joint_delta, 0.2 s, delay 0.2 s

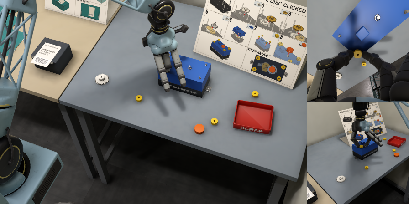R joints 1 38 -27 103 23 45 97, 681 -238 118, 0 0 -100, -73 -68 0, 21, tips 0 -24 177, 30 128 154, 0 20 177, -30 128 154. Torso joints 485. Base. Camera -259 -683 1291, 53 28 -80, 39 -92 -6

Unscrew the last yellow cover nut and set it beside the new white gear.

R583480613502402480116484t500512495i500500499m500494498r500501499 B500500500
